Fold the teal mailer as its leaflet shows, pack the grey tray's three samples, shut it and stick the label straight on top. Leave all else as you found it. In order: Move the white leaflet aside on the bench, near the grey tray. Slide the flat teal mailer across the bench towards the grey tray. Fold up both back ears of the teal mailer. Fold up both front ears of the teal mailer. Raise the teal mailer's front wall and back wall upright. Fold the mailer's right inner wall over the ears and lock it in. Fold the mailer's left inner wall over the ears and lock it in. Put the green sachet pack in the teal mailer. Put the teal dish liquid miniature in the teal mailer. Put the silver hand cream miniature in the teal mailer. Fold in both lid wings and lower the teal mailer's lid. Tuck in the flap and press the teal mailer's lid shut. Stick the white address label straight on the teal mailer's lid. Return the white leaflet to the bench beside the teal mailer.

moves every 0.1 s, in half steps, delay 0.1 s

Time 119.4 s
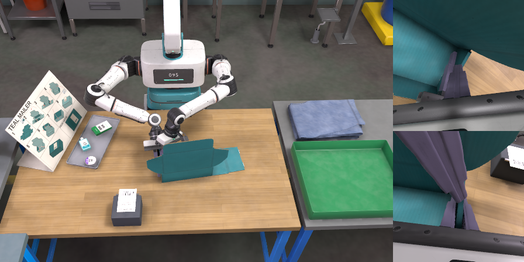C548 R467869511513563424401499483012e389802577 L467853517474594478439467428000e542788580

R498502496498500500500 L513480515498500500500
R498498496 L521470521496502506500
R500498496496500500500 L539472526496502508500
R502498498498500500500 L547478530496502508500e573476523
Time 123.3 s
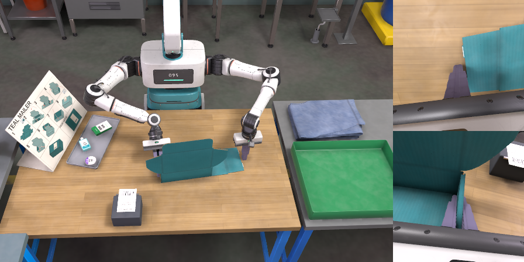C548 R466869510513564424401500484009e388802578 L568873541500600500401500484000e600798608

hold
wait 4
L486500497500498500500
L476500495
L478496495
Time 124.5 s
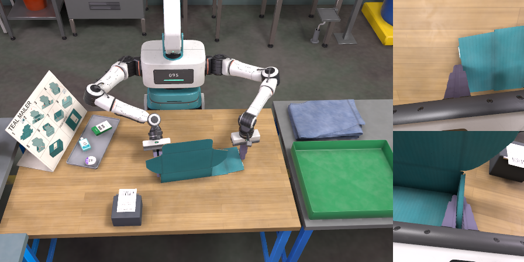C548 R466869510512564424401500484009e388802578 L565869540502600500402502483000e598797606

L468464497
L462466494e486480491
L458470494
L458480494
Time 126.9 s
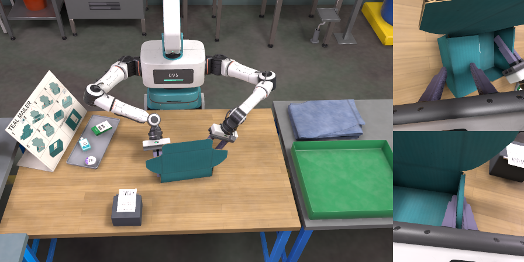C548 R466869510513564424401500484009e388802577 L520854533452588492414452485051e594798600

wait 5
L500504498
hold
hold
L498512492495496482500
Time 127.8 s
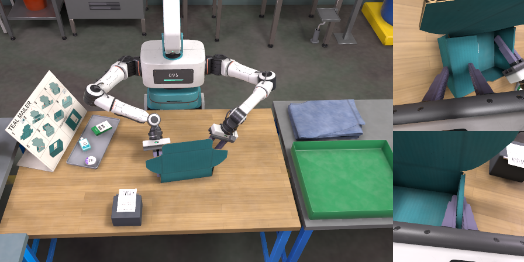C548 R466869510513564424401500484009e388802577 L520854533452588492414452486050e594799600

L495520486489492464500
L495524480482490453500
L501528478474490449500e451446480
L505532476466492451500
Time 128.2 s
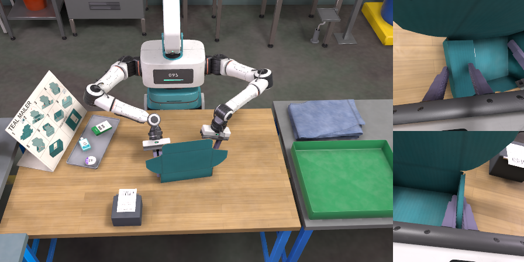C548 R466869510513564424401500484009e388802577 L519859530483596478403480484050e585789596

L507532474462494454500
L517532475457496466500
L523530475453498480460
L535534475457496486500
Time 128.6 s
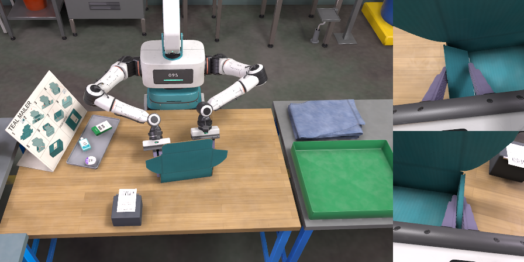C548 R466869510513564424401500484009e389802577 L521864526507584447401499485051e579784594

L535534469462496490500
L523522475468498493500
L527522475478496493500
L531520477488492494500
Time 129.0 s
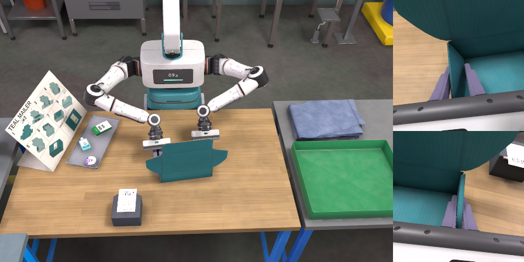C548 R466869510512564424401500485009e389802577 L522867523508569428401498487030e581787593

hold
hold
hold
L523518483
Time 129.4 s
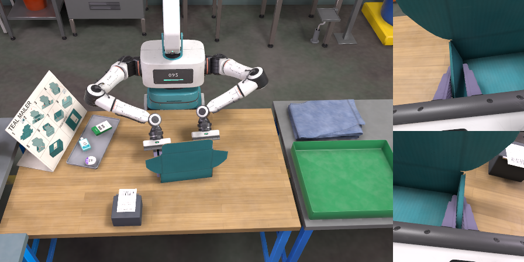C548 R466869510511564424401500485009e389802577 L523867522510567427401500486022e580788593

hold
hold
hold
hold
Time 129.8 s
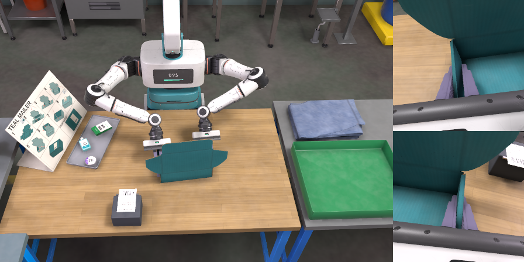C548 R466869510511564424401500486009e389802577 L524868522510568427401499486017e581788593

hold
hold
hold
L513512485498494498494
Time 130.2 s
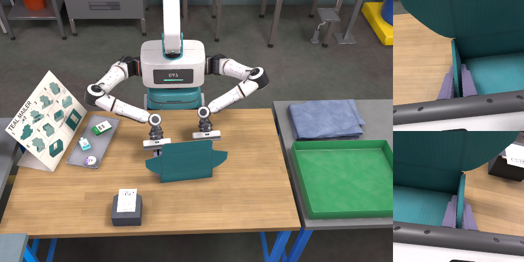C548 R466869510511564424401500486009e389802577 L524868522510568427401499486013e581788593

L513510485498494498504
hold
L511510486
hold
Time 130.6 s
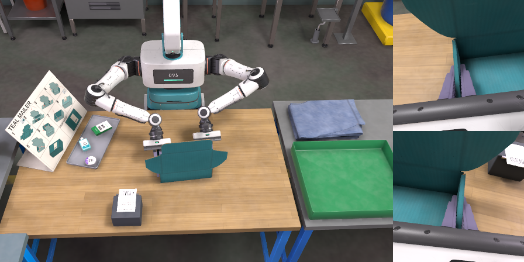C548 R466869510511564424401500486009e389802577 L525868522510568427401499486010e581788593

hold
hold
hold
hold
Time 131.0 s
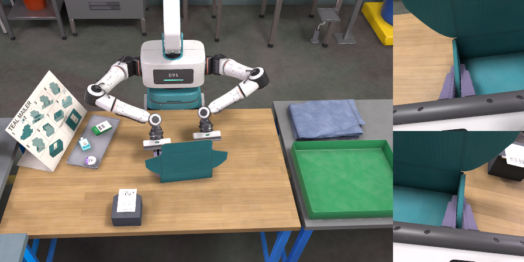C548 R466869510511564424401500486009e389802577 L525868522510568427401499486010e581788593

hold
hold
hold
hold
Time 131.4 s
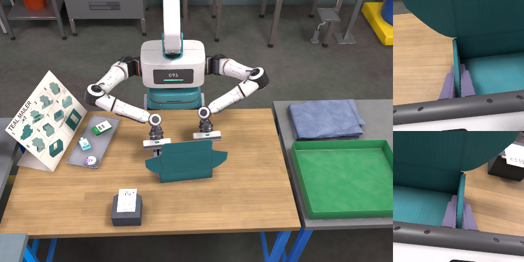C548 R466869510511564424401500486009e389802577 L525868522510568427401499486010e581788593

L509508486498496498516
L509508482500498498500
L509508478500498500500
L509506482500498500500
